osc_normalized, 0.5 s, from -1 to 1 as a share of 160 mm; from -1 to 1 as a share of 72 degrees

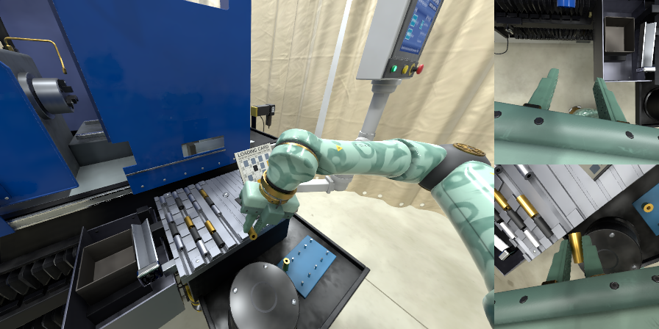R 478 -152 225, 22 27 -94, -22 -92 -31, 17. L 410 338 378, 50 1 -87, 0 -100 -1, 50. Base. Head -23 29. Camera 233 -35 542, 81 -34 -48, -39 -92 0

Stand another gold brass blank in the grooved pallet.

[0.267, 0.189, -0.114, -0.212, -0.220, 0.255, 1.00, 0.000, 0.000, 0.000, 0.000, 0.000, 0.000, 0.09, 0.000, 0.000, 0.000, 0.000, 0.000]
